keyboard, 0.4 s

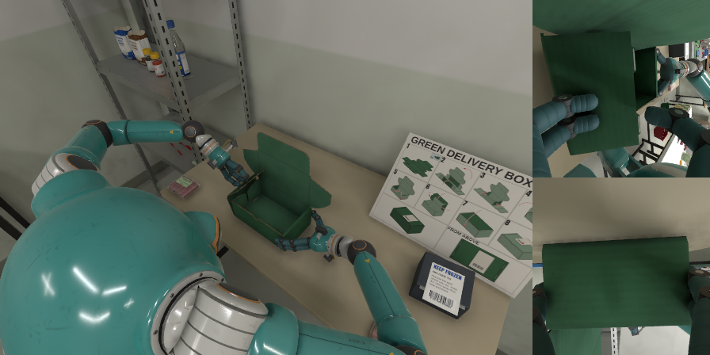R 35 745 530, -69 34 63, -67 0 -74, 126, tips 0 -84 140, 12 72 147, -12 74 145. L -120 655 656, 65 65 -40, 39 -74 -55, 46, tips 0 32 129, 12 -31 131, -12 -30 130. Base. Camera 1573, -5 70 72, 100 7 0

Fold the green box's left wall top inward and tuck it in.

R> x1 L> d40 f14 s36 l1 middle 0 -1 1
